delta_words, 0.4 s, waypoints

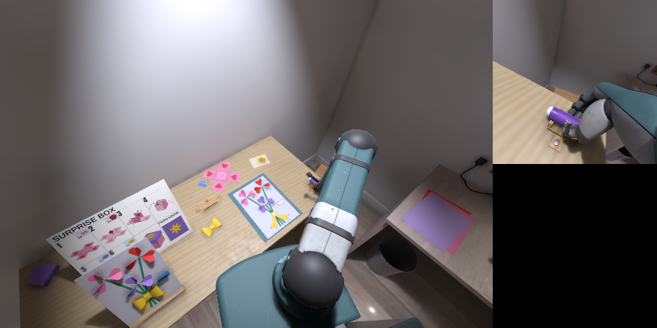R 385 926 612, -21 93 29, 81 -1 59, 19, tips 15 29 124, 21 62 126, 4 63 125. Base. Camera 962, 0 78 63, 100 0 0

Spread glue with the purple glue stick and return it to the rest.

R down 8 near 1 tipaway 0 close 15t503517495i499489496m500495498 B500500500
